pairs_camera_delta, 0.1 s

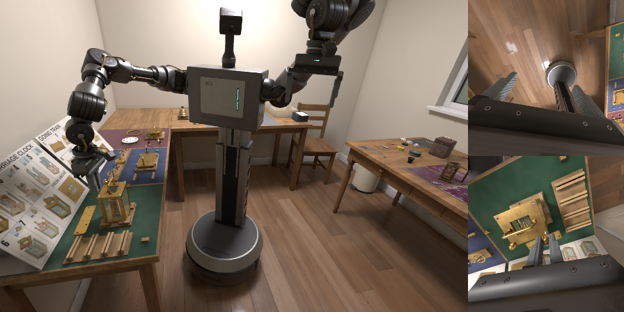R -482 109 763, -4 89 45, 8 45 -89, 13. L 215 -159 625, -5 89 46, -95 -18 25, 110. Base. Camera 647, 5 -89 -46

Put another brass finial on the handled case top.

R: position x=+0 y=+6 z=+3 rotation rx=+0.6 ry=-3.8 rz=-2.3 grip=-4 | L: position x=+0 y=+0 z=+0 | base forward=+0 left=+0 turn_left=+0.0
